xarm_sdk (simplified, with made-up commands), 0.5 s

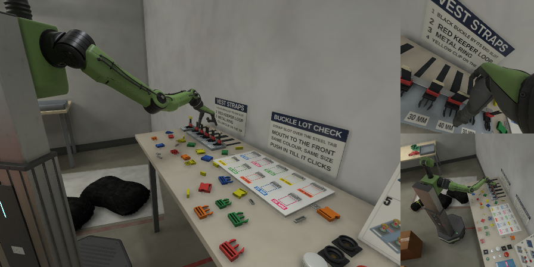R 583 -580 97, 3 -6 -100, 47 -88 6, 72, tips 15 -12 123, 15 106 124, 6 43 74, -10 40 66. Base. Camera -596 -699 439, 94 13 -32, 14 -99 1
arm.set_servo_cartesian([583.4, -580.0, 96.7, 176.3, 0.3, 28.1])
arm.set_gripper_position(635)
arm.move_thumb(15.4, -12.3, 122.7)
arm.move_index(15.0, 105.5, 123.6)
arm.move_middle(6.2, 43.3, 74.4)
arm.move_ring(-9.8, 40.4, 65.9)
base.move(0.0, 0.0, 0.0)

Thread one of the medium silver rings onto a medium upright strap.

arm.set_servo_cartesian([576.9, -582.4, 157.2, 174.2, 2.5, 27.5])
arm.set_gripper_position(370)
arm.move_thumb(14.9, 8.9, 116.5)
arm.move_index(15.0, 83.0, 115.1)
arm.move_middle(6.1, 43.3, 74.7)
arm.move_ring(-9.8, 39.8, 65.2)
base.move(0.1, 0.0, 0.0)
